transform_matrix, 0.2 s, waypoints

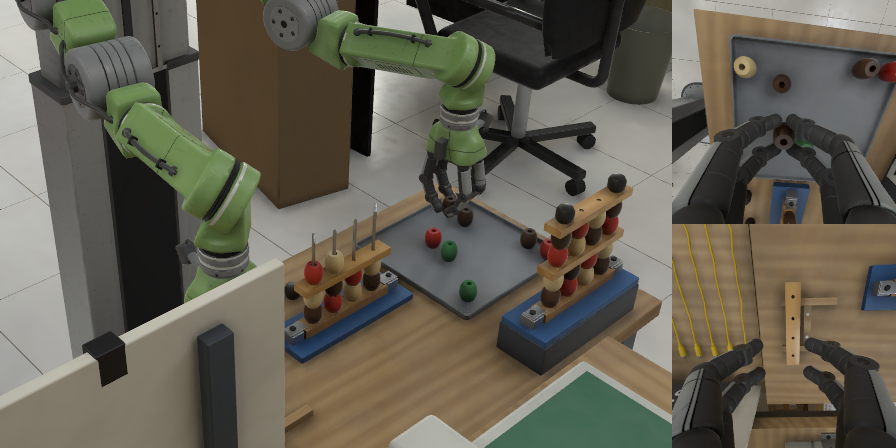R 552 -271 130, 0 0 -100, -1 100 0, 45, tips 18 -30 147, 18 31 146, -18 31 146, -18 -31 146. L 434 275 75, 1 0 -100, 100 9 1, 4, tips 19 9 147, 18 -10 147, -18 -10 147, -18 10 147. Base. Camera 1361 -853 1019, -60 57 -57, 67 74 3
right matrix: -1.000 -0.007 -0.001 0.552 -0.007 1.000 -0.004 -0.271 0.001 -0.004 -1.000 0.130; gripper: 0.045; thumb: 0.018 -0.030 0.147; index: 0.018 0.031 0.146; middle: -0.018 0.031 0.146; ring: -0.018 -0.031 0.146
left matrix: -0.090 0.996 0.008 0.434 0.996 0.090 0.000 0.275 0.000 0.008 -1.000 0.075; gripper: 0.004; thumb: 0.019 0.009 0.147; index: 0.018 -0.010 0.147; middle: -0.018 -0.010 0.147; ring: -0.018 0.010 0.147
base: 0.000 0.000 0.000

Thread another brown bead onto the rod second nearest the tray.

right matrix: -1.000 -0.007 -0.001 0.552 -0.007 1.000 -0.004 -0.272 0.001 -0.004 -1.000 0.130; gripper: 0.046
left matrix: -0.077 0.997 0.000 0.440 0.997 0.077 -0.005 0.238 -0.005 0.000 -1.000 0.113; gripper: 0.001; index: 0.018 -0.009 0.146; middle: -0.018 -0.009 0.147; ring: -0.018 0.009 0.146
